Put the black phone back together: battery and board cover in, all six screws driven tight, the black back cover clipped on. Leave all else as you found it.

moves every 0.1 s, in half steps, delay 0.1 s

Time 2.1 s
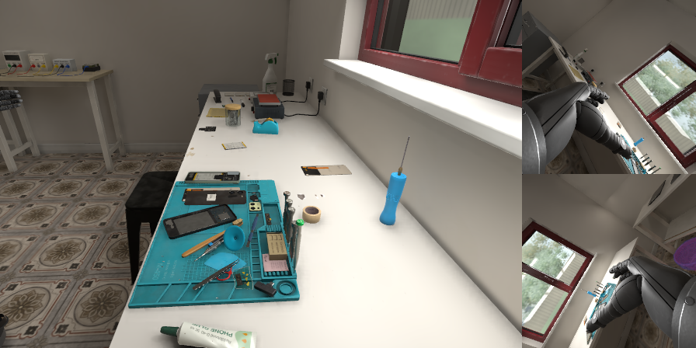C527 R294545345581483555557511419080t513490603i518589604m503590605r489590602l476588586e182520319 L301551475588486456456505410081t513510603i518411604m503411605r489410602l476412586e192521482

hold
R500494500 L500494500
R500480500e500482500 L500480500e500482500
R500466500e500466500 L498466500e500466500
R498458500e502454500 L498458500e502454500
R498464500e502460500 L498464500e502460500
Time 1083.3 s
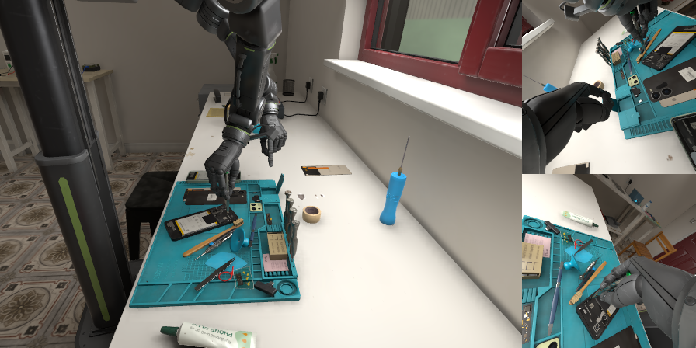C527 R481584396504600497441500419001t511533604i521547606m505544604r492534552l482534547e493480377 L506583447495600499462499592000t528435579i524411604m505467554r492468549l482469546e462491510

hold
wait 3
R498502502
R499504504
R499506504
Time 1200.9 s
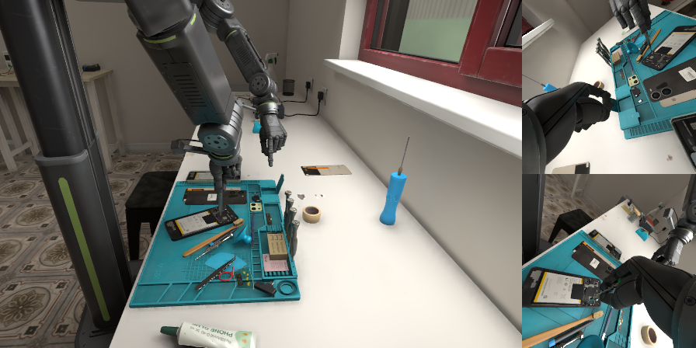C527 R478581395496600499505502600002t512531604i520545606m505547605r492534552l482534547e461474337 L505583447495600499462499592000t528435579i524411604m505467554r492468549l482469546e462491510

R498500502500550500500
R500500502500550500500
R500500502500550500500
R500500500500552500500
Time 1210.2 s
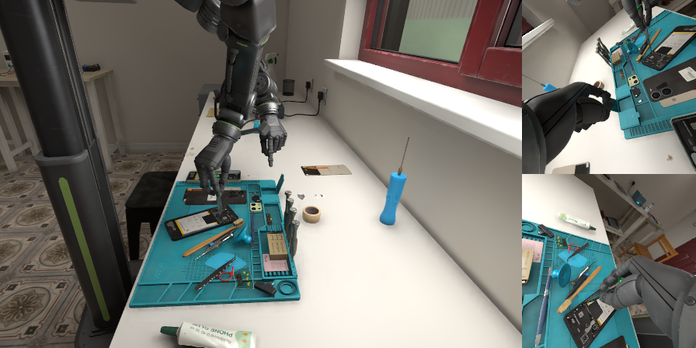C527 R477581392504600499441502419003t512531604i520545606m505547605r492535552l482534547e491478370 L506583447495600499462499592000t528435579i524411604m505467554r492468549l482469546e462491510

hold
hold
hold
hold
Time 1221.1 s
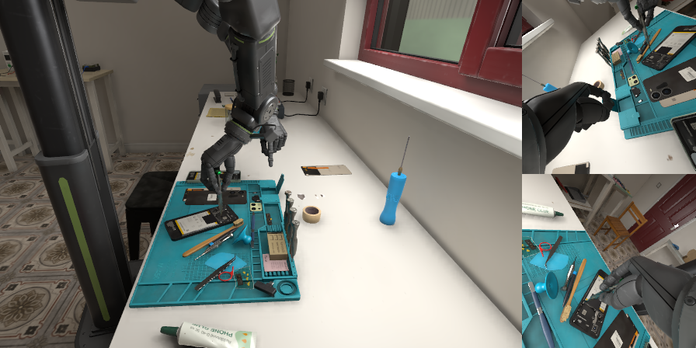C527 R478580393500600500418500442003t512531604i520545606m505547605r492535552l482534547e489477367 L506583447495600499462499592000t528435579i524411604m505467554r492468549l482469546e462491510

R497498504500440500500
R498500502500458500500t502504500
R497498504500476500500
hold
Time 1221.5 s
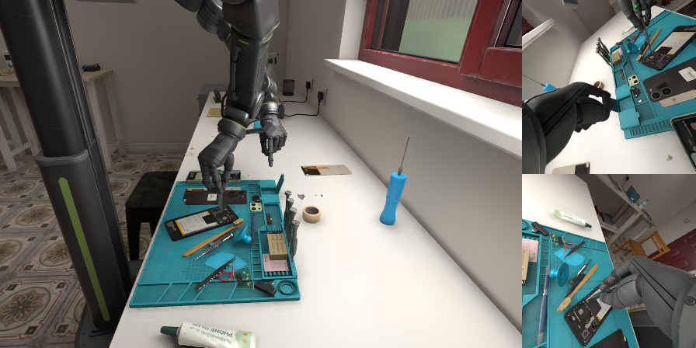C527 R478580393500600500440500420003t512531605i520545606m505547605r492535552l482534547e491477371 L506583447495600499462499592000t528435579i524411604m505467554r492468549l482469546e462491510

hold
hold
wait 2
R496500501503500496500
R496502499505500493500
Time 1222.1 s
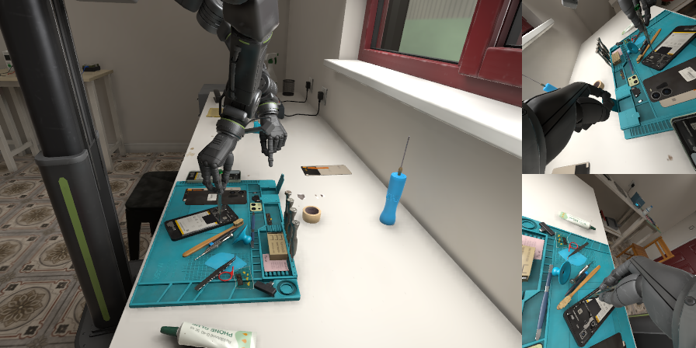C527 R478580394500600500442500419003t513531605i520546606m505547605r492535552l482534547e491477371 L506583447495600499462499592000t528435579i524411604m505467554r492468549l482469546e462491510

R494502499506500491500t500503499
R496502499506500491500
hold
hold
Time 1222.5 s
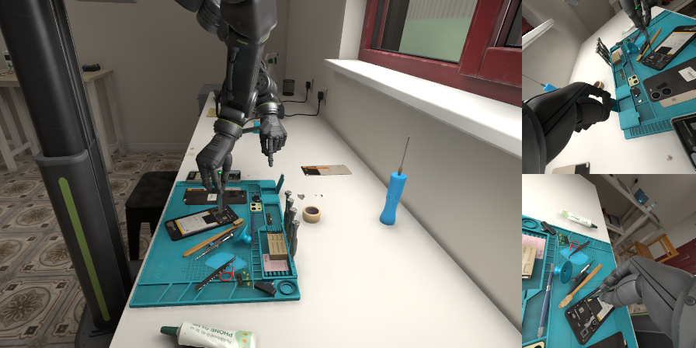C527 R478580394504600503442505419003t512531605i520546606m505547605r492535552l482534547e491477369 L505583447495600499462499592000t528435579i524411604m505467554r492468549l482469546e462491510

hold
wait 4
R496500499
R496502499
R496506499
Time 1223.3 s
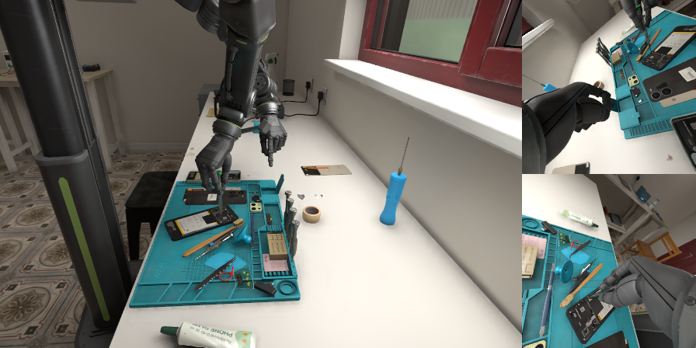C527 R478581394505600504442506419003t512531605i520546606m505547605r492535552l482534547e491477369 L506583447495600499462499592000t528435579i524411604m505467554r492468549l482469546e462491510

R496506499
hold
hold
R498500502
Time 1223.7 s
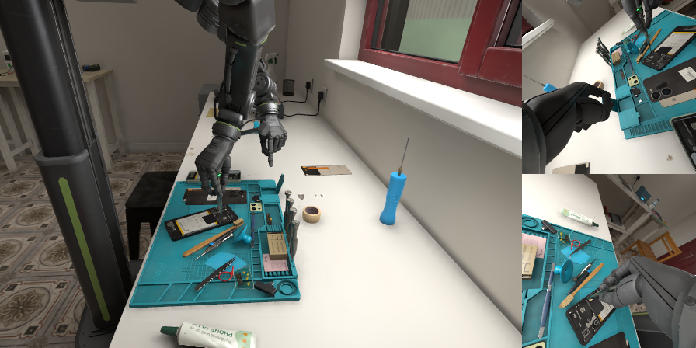C527 R478581393505600504442506419003t512531605i520546606m505547605r492535552l482534547e490478369 L506583447495600499462499592000t528435579i524411604m505467554r492468549l482469546e462491510

hold
hold
hold
hold
R498496500
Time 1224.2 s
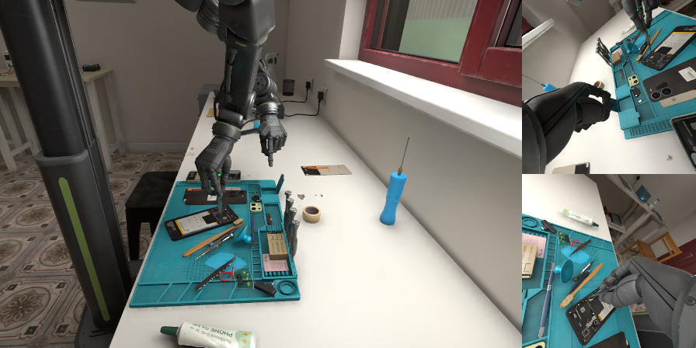C527 R478582393505600504442506419003t512531605i520546606m505547605r492535552l482534547e490478369 L506583447495600499462499592000t528435579i524411604m505467554r492468549l482469546e462491510

R498494502
hold
R495494503
Rt500504499m500499500
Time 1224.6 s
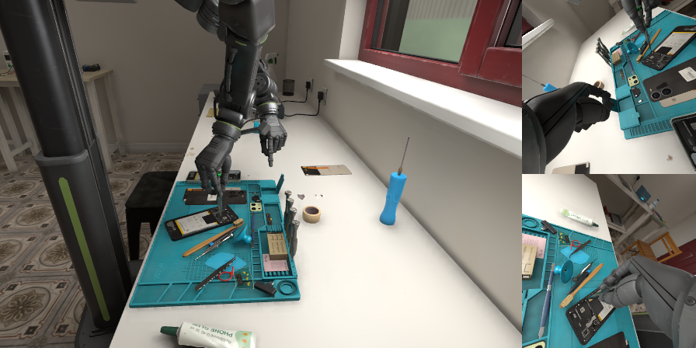C527 R477581393505600504442506419003t512531605i520546606m505547605r492535552l482534547e490477369 L506583446495600499462499592000t528435579i524411604m505467554r492468549l482469546e462491510

hold
hold
hold
hold
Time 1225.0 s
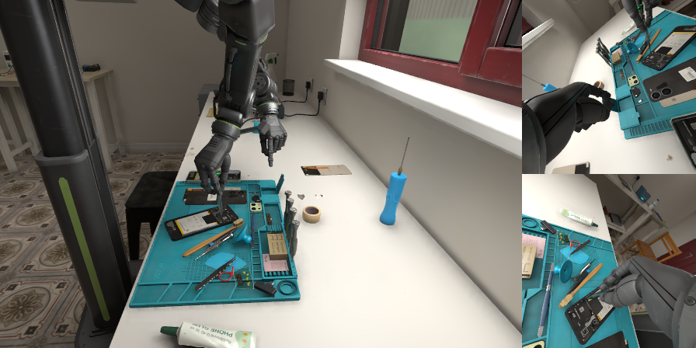C527 R477581394505600504442506419003t512531605i520546606m505548606r492535552l482534547e490477369 L506583447495600499462499592000t528435579i524411604m505467554r492468549l482469546e462491510

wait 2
R500498502499500504500
R502498502499500508500
R502498502498500510500
R502500502497500508500
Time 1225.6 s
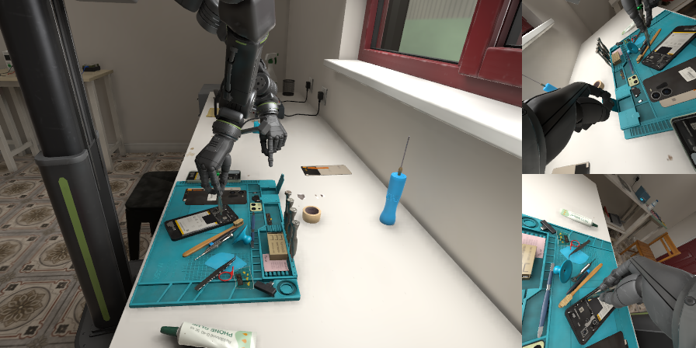C527 R477581394502600503442504419003t512531605i520546606m505548606r492535552l482534547e491477370 L505583447495600499462499592000t528435579i524411604m505467554r492468549l482469546e462491510

hold
hold
hold
R498498502
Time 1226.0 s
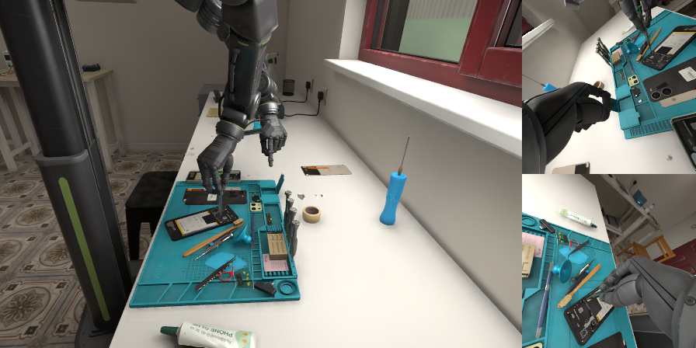C527 R478581394500600502442502419003t512531605i520546606m505548606r492535552l482534547e491478370 L505583447495600499462499592000t528435579i524411604m505467554r492468549l482469546e462491510

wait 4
R498500500
R498502500
R496504499
R496504501
hold
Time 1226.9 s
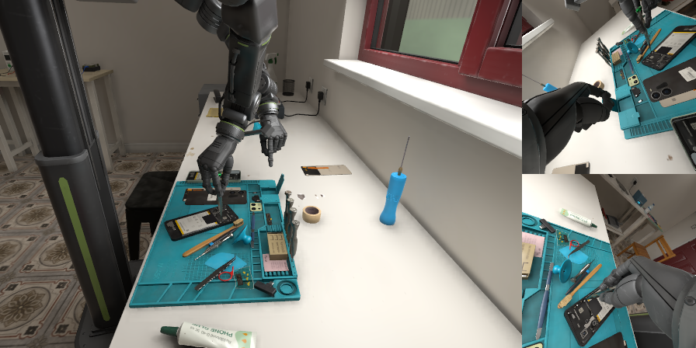C527 R478581394500600502442502419003t512531605i520546606m505548606r492535552l482534547e491478371 L506583447495600499462499592000t528435579i524411604m505467554r492468549l482469546e462491510

R498500502
hold
hold
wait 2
R498498502
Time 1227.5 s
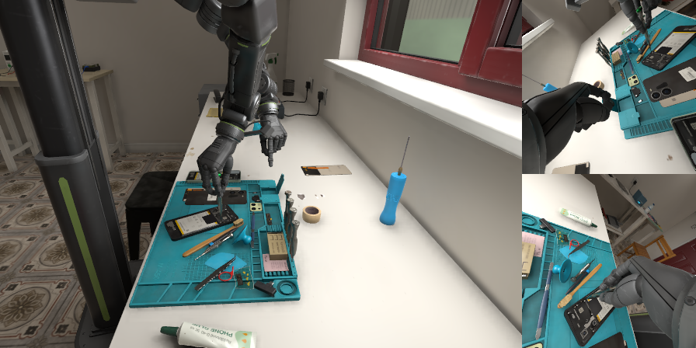C527 R478582394500600502442502419002t512531605i520546606m505548606r492535552l482534547e491478371 L506583447495600499462499592000t528435579i524411604m505467554r492468549l482469546e462491510

R498494502
hold
R498494502
hold
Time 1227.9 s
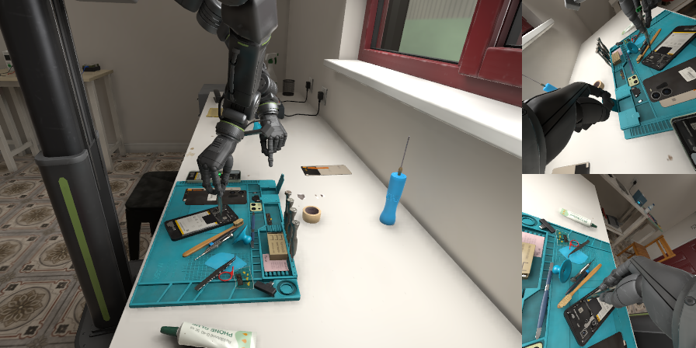C527 R478581394500600502442502419003t512531605i520546606m505548606r492535552l482534547e491478370 L506583447495600499462499592000t528435579i524411604m505467554r492468549l482469546e462491510

hold
hold
hold
hold
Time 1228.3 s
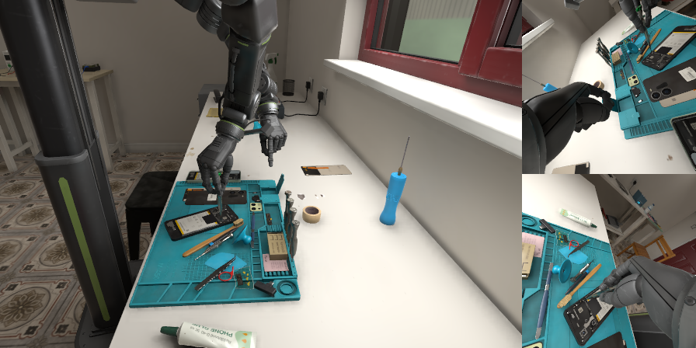C527 R478581394500600502442502419003t512531605i520546606m505548606r492535552l482534547e491478370 L506583447495600499462499592000t528435579i524411604m505467554r492468549l482469546e462491510

hold
hold
hold
hold
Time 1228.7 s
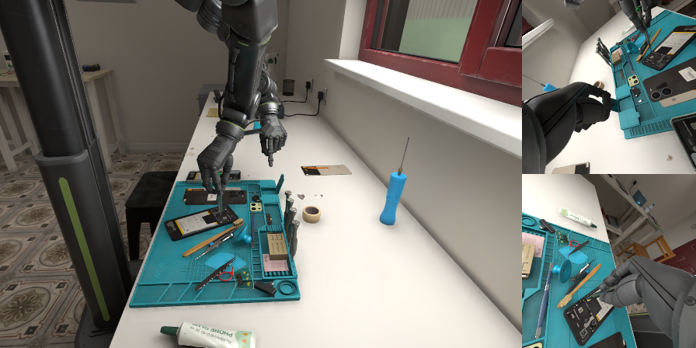C527 R478581394500600502442502419003t512531605i520546606m505548606r492535552l482534547e491478370 L506583447495600499462499592000t528435579i524411604m505467554r492468549l482469546e462491510

hold
hold
R498502500
R498506500
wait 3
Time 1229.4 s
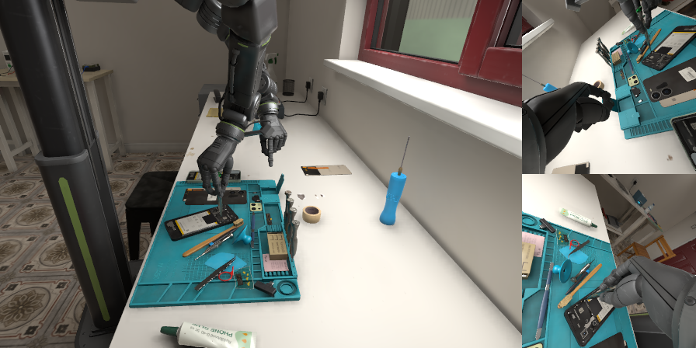C527 R478582394500600502442502419002t512531605i520546606m505548606r492535552l482534547e491478371 L505583447495600499462499592000t528435579i524411604m505467554r492468549l482469546e462491510

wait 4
R498496502
R498494502
R496494501
R495494503
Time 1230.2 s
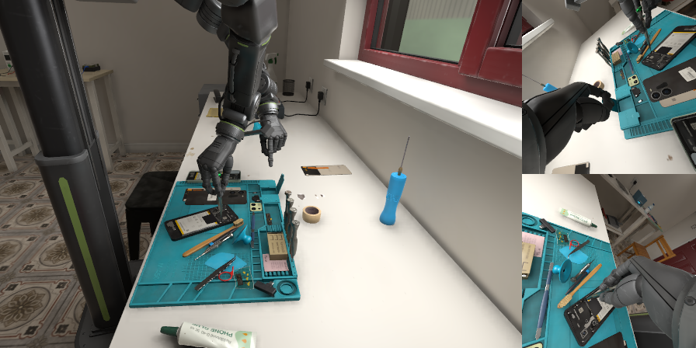C527 R478581394500600502442502419003t512531605i520546606m505548606r492535552l482534547e491478370 L506583447495600499462499592000t528435579i524411604m505467554r492468549l482469546e462491510

hold
hold
hold
hold
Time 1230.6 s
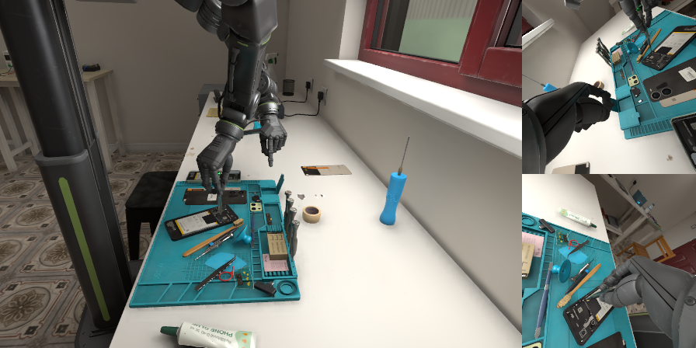C527 R477581394500600502442502419003t512531605i520546606m505548606r492535552l482534547e491478370 L505583447495600499462499592000t528435579i524411604m505467554r492468549l482469546e462491510

hold
hold
hold
hold
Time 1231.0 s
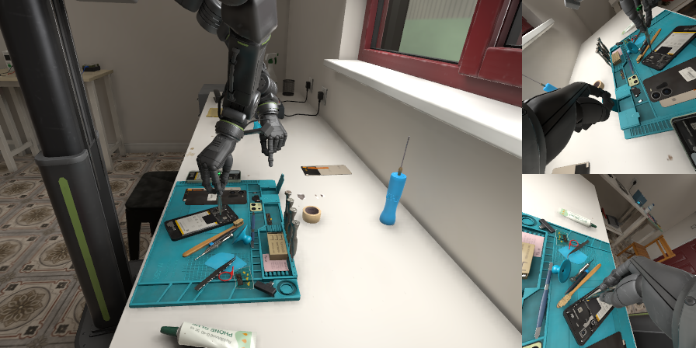C527 R477581394500600502442502419003t512531605i520546606m505548606r492535552l482534547e491478370 L506583447495600499462499592000t528435579i524411604m505467554r492468549l482469546e462491510

hold
R498496500
R498494500
hold
hold
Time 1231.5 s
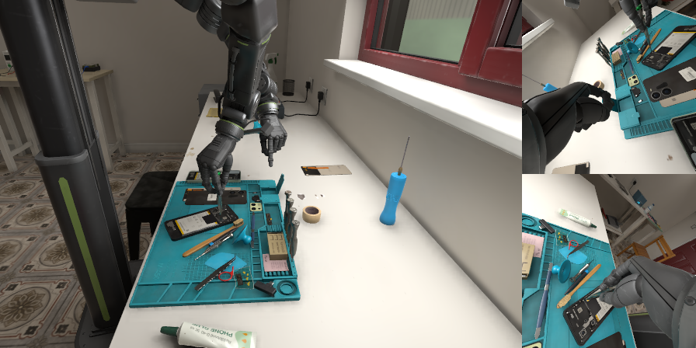C527 R478580394500600502442502419003t512531605i520546606m505548606r492535552l482534547e491477370 L506583447495600499462499592000t528435579i524411604m505467554r492468549l482469546e462491510

R498496502
hold
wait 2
Rt502503499m500498499
hold
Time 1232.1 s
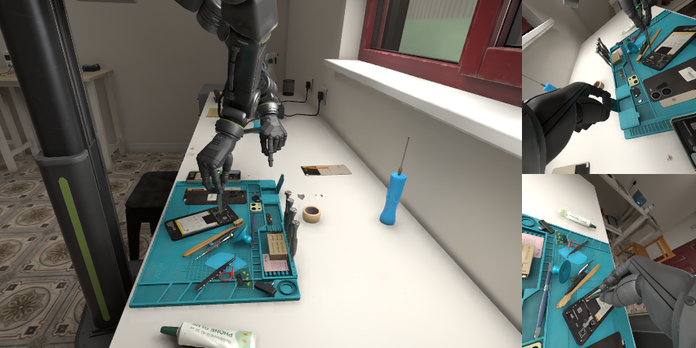C527 R478580394500600502442502419003t512531605i520546606m505548606r492535552l482534547e491477370 L506583447495600499462499592000t528435579i524411604m505467554r492468549l482469546e462491510

hold
R498500500
R498502500
R498504500
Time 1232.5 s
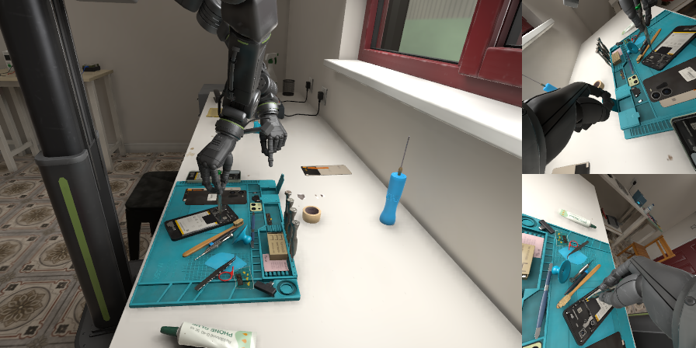C527 R478580394500600502442502419003t513531605i520546606m505547605r492535552l482534547e491477370 L506583447495600499462499592000t528435579i524411604m505467554r492468549l482469546e462491510

R498506500
hold
Rt500504499
hold
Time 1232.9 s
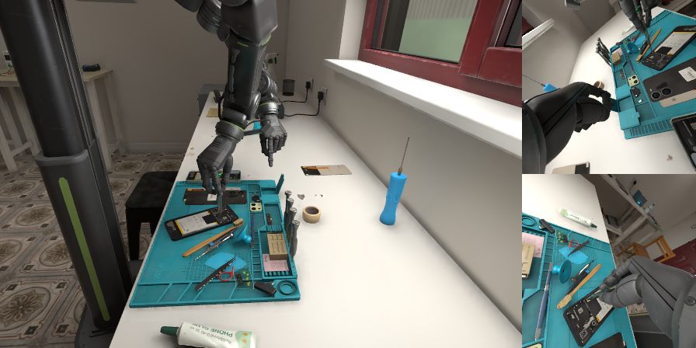C527 R478581393500600502442502419003t513531605i520546606m505547605r492535552l482534547e491478370 L506583447495600499462499592000t528435579i524411604m505467554r492468549l482469546e462491510

R498500502
hold
hold
hold
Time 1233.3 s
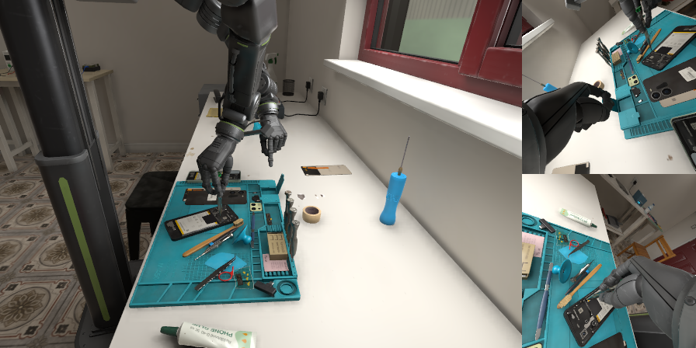C527 R478581394500600502442502419003t512531605i520546606m505547605r492535552l482534547e491478370 L506583447495600499462499592000t528435579i524411604m505467554r492468549l482469546e462491510

hold
hold
hold
hold
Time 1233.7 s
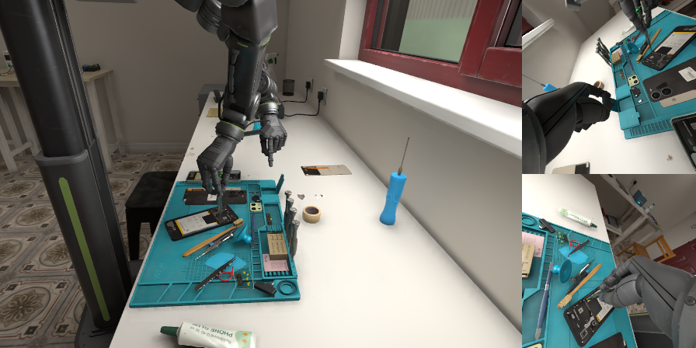C527 R478581394500600502442502419002t512531605i520546606m505547605r492535552l482534547e491478370 L506583447495600499462499592000t528435579i524411604m505467554r492468549l482469546e462491510

hold
R498496502
hold
R498496500
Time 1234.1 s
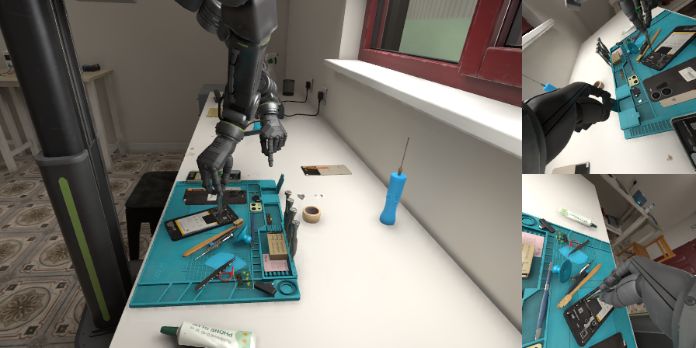C527 R478581394500600502442502419002t512531605i520546606m505547605r492535552l482534547e491478370 L506583447495600499462499592000t528435579i524411604m505467554r492468549l482469546e462491510

R498496500
R498496500
R498494500
R498494502
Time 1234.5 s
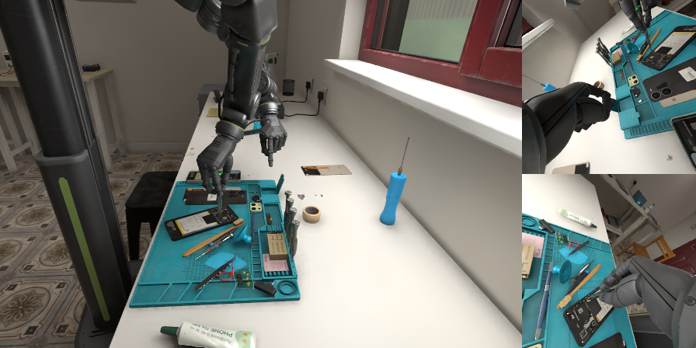C527 R478581393500600502442502419002t512531605i520546606m505547605r492535552l482534547e491478370 L506583447495600499462499592000t528435579i524411604m505467554r492468549l482469546e462491510

R498492502
R498492502
hold
hold
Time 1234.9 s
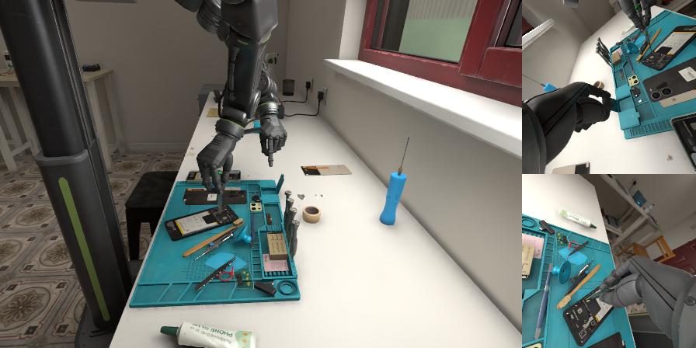C527 R478580393500600502442502419002t512531605i520546606m505547605r492535552l482534547e491477370 L506583447495600499462499592000t528435579i524411604m505467554r492468549l482469546e462491510

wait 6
R498500500
R498502500
hold
R498502502
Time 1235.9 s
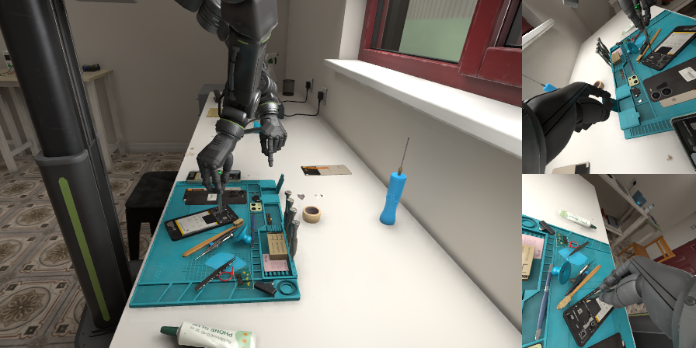C527 R478580393500600502442502419002t512531605i520546606m505547605r492535552l482534547e491477370 L506583447495600499462499592000t528435579i524411604m505467554r492468549l482469546e462491510

hold
hold
hold
Rt499504499
hold
